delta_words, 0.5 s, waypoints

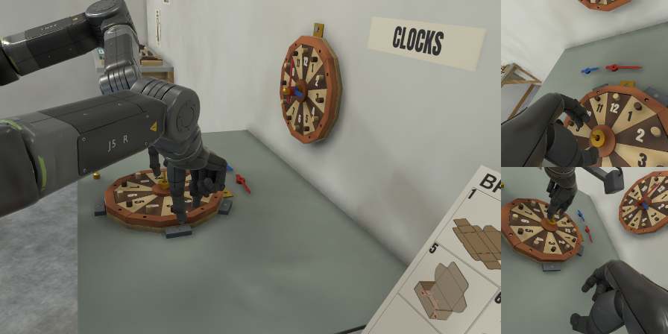R -84 331 595, -1 100 0, 31 0 95, 23, tips 15 20 125, 15 73 125, 7 43 74, -10 40 66, -21 39 60. L -176 364 838, 0 100 1, -31 1 -95, 39, tips 15 -20 124, 23 -74 125, 6 -74 125, -10 -40 66, -22 -39 60. Base. Camera 455, 2 39 92, 100 -5 0

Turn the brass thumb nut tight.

R right 0 open 1t500500500i500500500m500501499r500500500l500500500 L right 2 down 24 close 14t500487498i500507499m500506499r500500497l501500498 B500500500
